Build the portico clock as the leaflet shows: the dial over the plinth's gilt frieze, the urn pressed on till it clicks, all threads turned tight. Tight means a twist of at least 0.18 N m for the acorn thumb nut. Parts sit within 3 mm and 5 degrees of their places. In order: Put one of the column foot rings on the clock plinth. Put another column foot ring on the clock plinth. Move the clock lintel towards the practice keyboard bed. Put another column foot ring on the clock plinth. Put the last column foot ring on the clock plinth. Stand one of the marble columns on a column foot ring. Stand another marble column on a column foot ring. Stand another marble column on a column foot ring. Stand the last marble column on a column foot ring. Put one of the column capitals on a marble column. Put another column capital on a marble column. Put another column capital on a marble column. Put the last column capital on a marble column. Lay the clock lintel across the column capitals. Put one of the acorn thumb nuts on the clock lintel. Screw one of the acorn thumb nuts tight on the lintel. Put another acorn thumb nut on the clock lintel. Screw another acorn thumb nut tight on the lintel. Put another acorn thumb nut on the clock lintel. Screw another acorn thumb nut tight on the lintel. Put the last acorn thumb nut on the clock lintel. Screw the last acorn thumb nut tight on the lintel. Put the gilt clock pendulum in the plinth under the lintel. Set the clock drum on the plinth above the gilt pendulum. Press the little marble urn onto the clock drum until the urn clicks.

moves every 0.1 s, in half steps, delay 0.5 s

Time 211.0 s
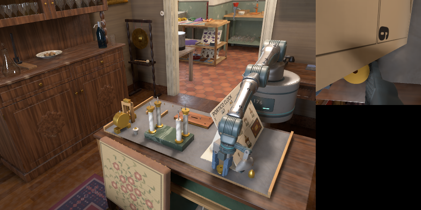C527 R564695456497600504565505424038e618607530

R454388526501486507500
R443394537502488510500
R438398550502492510500
R436410560503494508500
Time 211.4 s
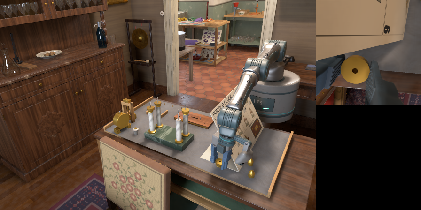C527 R561681456496600504568506427038e617596531

R432416569504498506500
R431426577
R431430582502502501500
R433436589501504498500
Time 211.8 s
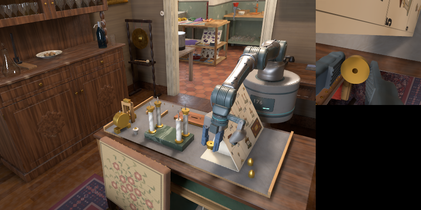C527 R550660462489599504573511433038e614584535

R437442593499508497500
R444454598498508495500
R451466597497508492500
R463484584498508490500
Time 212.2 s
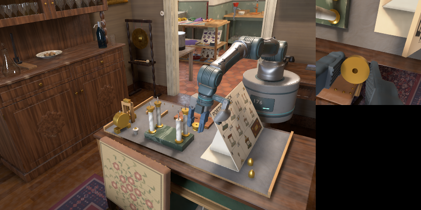C527 R535644477487599506574513434038e608574543

R473498569498508490500
R489506547
R498506530500502496500
R504500512
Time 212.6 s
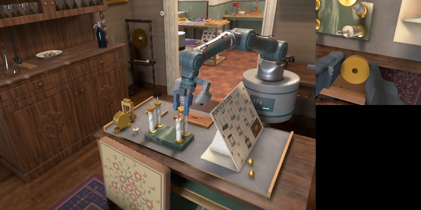C527 R522635496491600505571509430038e601567554

R504498506
hold
hold
hold
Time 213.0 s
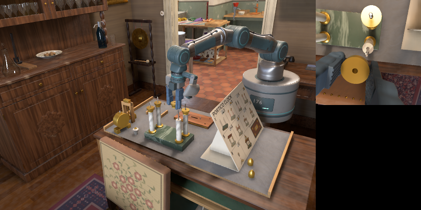C527 R517636506497600503568505427038e597565559

hold
R506498500
hold
hold
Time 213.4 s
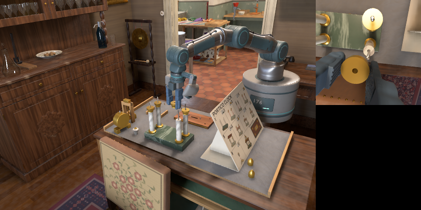C527 R517636507497600503568504427038e597566560

R506496500
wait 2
R510498502
R514500502
R519502501
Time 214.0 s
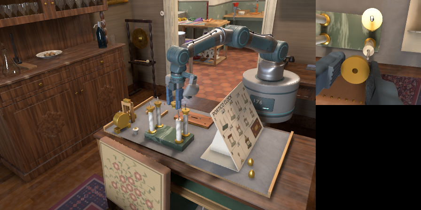C527 R517636506497600503568504427038e597566560

R522504500502500501500
R520508500
R517512501
R512518503
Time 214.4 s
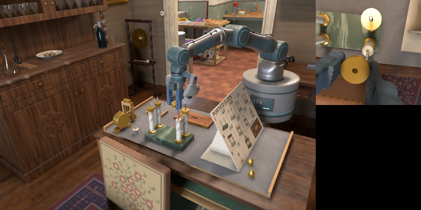C527 R518636506497600503568504427038e598564560

R506520502
R504522502
R504528502
R504530502
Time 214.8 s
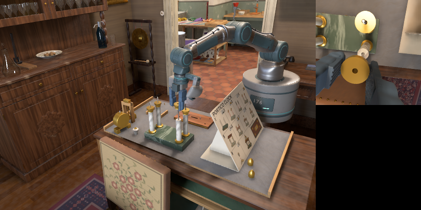C527 R522639506497600504568505427038e599561560

R506532502
R506530502
R504526502
R504520502
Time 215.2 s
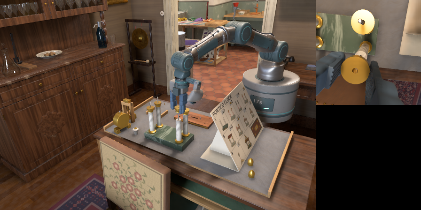C527 R522644506497600504568505427038e599562559

R504516502
R504510502
hold
R504498502
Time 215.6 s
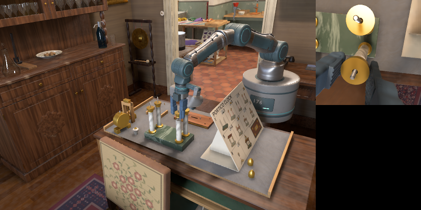C527 R522651506497600504568505427037e598564559

hold
hold
R504496500500500500510
R504496500500500500509
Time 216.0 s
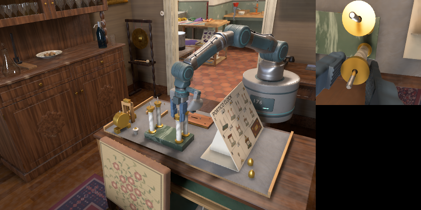C527 R522654506497600504568505427037e598565558

hold
hold
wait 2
R504494502
R506486500
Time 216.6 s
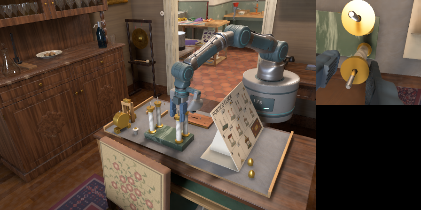C527 R522654506497600504568505427046e598565558

R507472499
R511460500
R517448507498498499500
R526442520499494497500
R540446538498492495500
R550462556498488490500
R558484574496488488500
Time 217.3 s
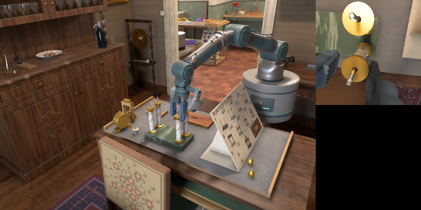C527 R522650506497600504568505427046e599563559

R559504587497488486540
R560524596497490486540
R558538600496492488540
R554552600495494491540
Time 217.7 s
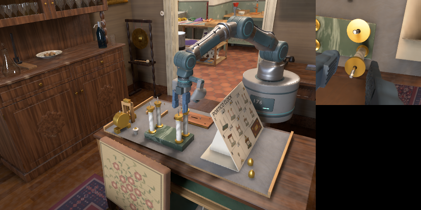C527 R528640511500600503571502430046e604549565

R549558601494494493530
R545566599495496496500
R543570596496496498500
R540572590496498500500
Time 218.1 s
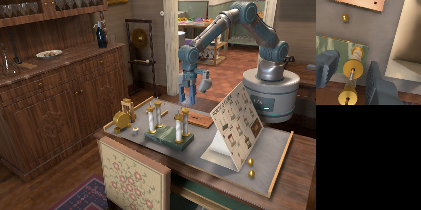C527 R540643529509600500577494436050e608536575

R539570583495498502500
R535562573497498503500
R528550557497498503500
R519534538
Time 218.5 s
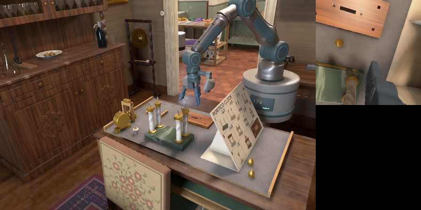C527 R549656549513599496579488440090e608532585

R512520522
R509508510
hold
hold
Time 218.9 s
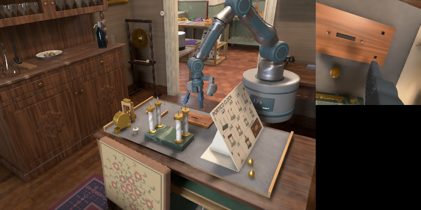C527 R556670566511599493580487442090e605532591

R502496501
hold
hold
R500498500
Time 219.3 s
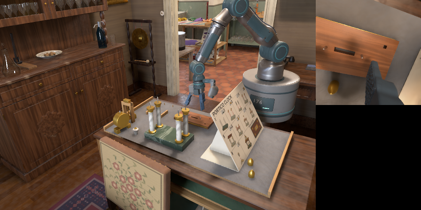C527 R558675570511599492580486442090e603533592

hold
hold
R503496499
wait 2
R502504501
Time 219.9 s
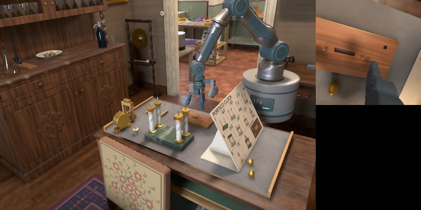C527 R558675570511599492580487442090e603533592

R502510501
R501522498
R501530498
R503538499
R502540501499500502500
R504540502
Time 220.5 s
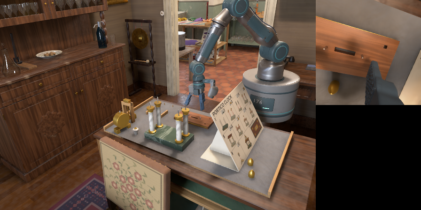C527 R558675570511599492580487442090e603534592

R502536501
R504530500
R502524501
R502516501
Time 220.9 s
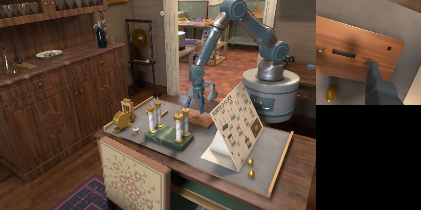C527 R557682569511599492580486442090e598539590

R501510503
R502504501
R502504501
hold
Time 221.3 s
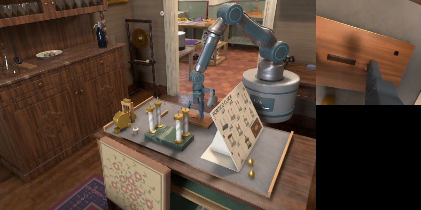C527 R557690569511599492580487442090e595544589

R502504501500500500460
R502504501500500500460
R502504501500500500460
hold
R502504501501500503490
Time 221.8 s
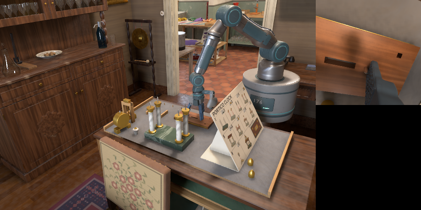C527 R557692570511599492580486442090e594545589

R502504501499500502490
R502504501500500500490
hold
hold
hold
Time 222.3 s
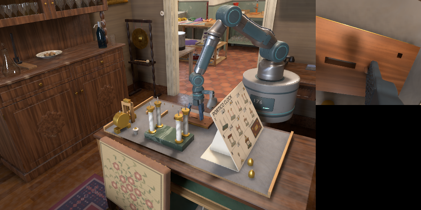C527 R557692570511599492580487442084e594545589

hold
R502500501
R502496501
R502490501
R502486501
R504482502
R504484502
R502488501
R502490501501500503500
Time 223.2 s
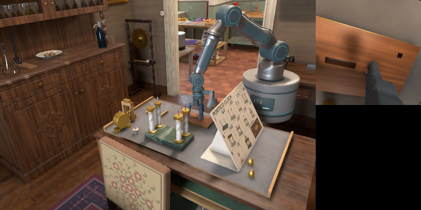C527 R557691570511599492580487442084e594544589

hold
hold
R503492499
R503486499
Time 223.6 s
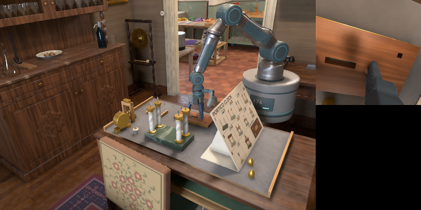C527 R557689570511599492580486442084e595543590

R501476498
R501466498
R498454495
R493448491
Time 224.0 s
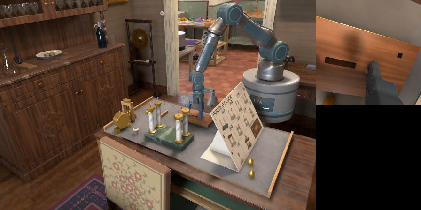C527 R557689570511599492580487442084e596542589

R489444485501498498500
R484442480
R481442477
R480442474502498501500
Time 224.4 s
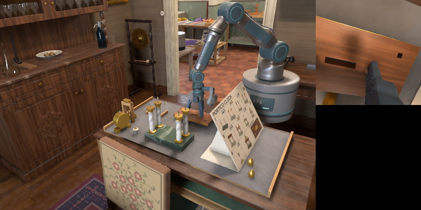C527 R557684569511599492580487442084e599539590

R480444474
R479442472
R479442472
R479442472
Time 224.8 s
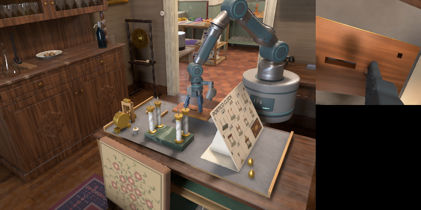C527 R554673566512599493580486442084e603534590

R480444474499498502500
R480444474
R480442474
R479442472500500504500
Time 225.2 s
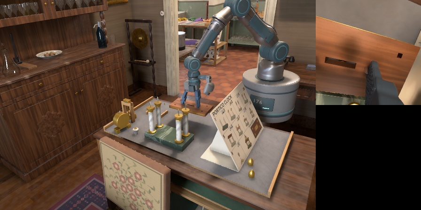C527 R549662560512599493581486443084e606532589

R479442472
R479444472500500504500
R476442470
R471444466499500502500
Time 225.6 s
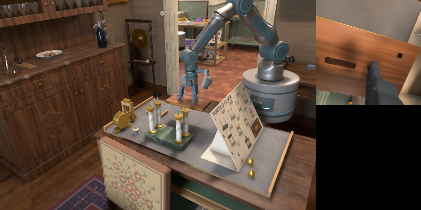C527 R544651554512599493581486444084e608530588

R463446459499502502500
R457452452
R452460448499502502500
R449472446498502499500
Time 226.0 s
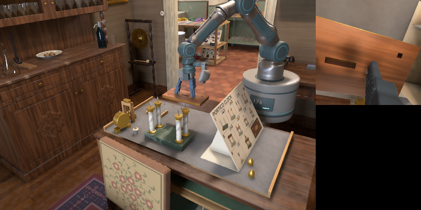C527 R540640549510599493582488443084e609529586

R447486445
R449498446
R457508452500502500500
R466510462
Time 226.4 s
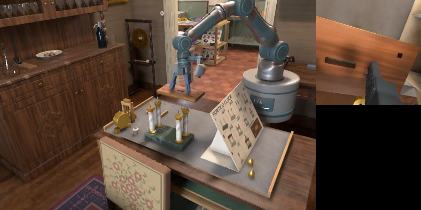C527 R531630540510599493581488443084e605535582

R478510476
R489504485
R499500493
hold
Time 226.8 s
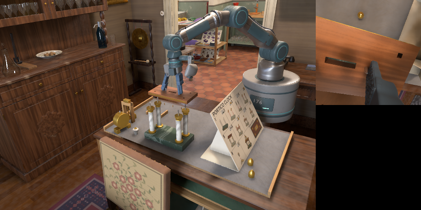C527 R520629528511599492580487442084e596551575

hold
hold
R503496503
R504500502
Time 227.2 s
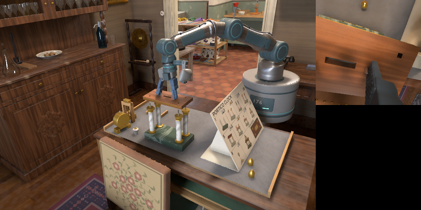C527 R515631523511599492580486441084e592560572

R504504502
R504506500
R506508502
R506508502
R504506502
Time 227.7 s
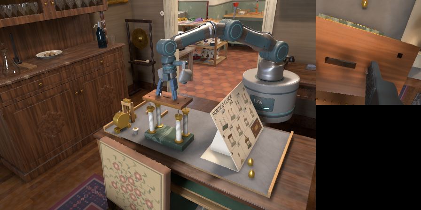C527 R515632523511599492580486441084e592560572

R504504502
R504502502
hold
R504496502
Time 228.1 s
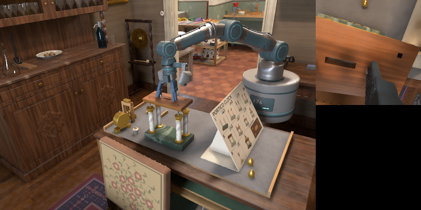C527 R515635523511599492580486441084e592560572

hold
hold
hold
hold
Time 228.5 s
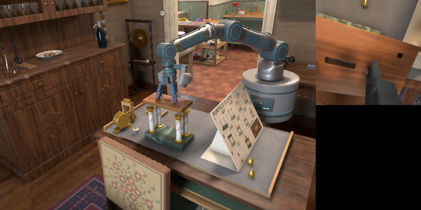C527 R515636523511599492580486441084e592561572

R508494501
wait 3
R503498503
R503502503
R506510502
R506514502
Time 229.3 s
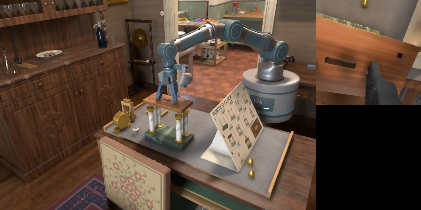C527 R515636523511599492580486441084e592560572

R506518502
R504518502
R506516502
R506512502
R504506502
